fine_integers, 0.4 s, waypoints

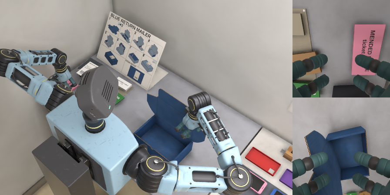R 400 -165 246, 2 9 -100, -97 24 0, 34, tips 19 -25 109, 19 25 110, -19 25 109, -19 -25 109. L 281 546 102, 0 -1 -100, 0 100 -1, 37, tips 18 26 111, 19 -26 111, -19 -26 111, -19 26 111. Base. Camera -309 -546 1410, 48 43 -77, 66 -75 0
39982,-16536,24613,-18876,24230,850,3378,1859,-2520,10946,1857,2478,10980,-1857,2482,10903,-1857,-2478,10898,28062,54637,10152,29,-31396,142,3664,1847,2640,11069,1857,-2644,11116,-1857,-2639,11110,-1857,2648,11078,0,0,0

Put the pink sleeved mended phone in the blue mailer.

46353,-18134,27198,-21447,21903,1060,3394,1859,-2589,10867,1857,2471,10989,-1857,2505,10894,-1857,-2567,10864,26710,61536,9886,163,-31388,-35,3689,1847,2733,11105,1857,-2651,11106,-1857,-2616,11101,-1857,2724,11044,17,5,1
